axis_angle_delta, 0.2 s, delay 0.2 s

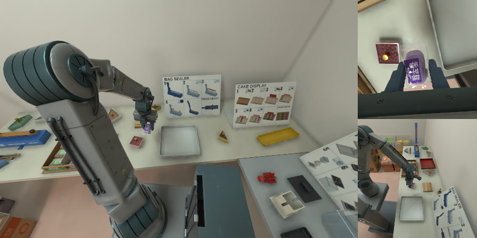R 135 -399 159, 3 0 -100, -100 10 -3, 38. Base. Head -86 46. Camera -70 69 724, 5 -69 -72, -100 -7 0

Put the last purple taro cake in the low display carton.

position: 9.5 4.4 0.0; rotation: 0.03 -0.03 1.00 32.8; gripper: 3.6
base: 0.0 0.0 0.0
